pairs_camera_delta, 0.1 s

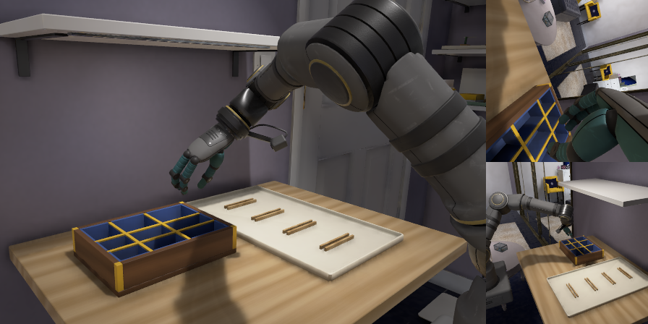R -88 41 706, -34 80 50, -72 12 -68, 27, tips 12 19 104, 17 59 105, 4 59 105. Base. Camera 360, 3 -97 -23

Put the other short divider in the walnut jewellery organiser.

done
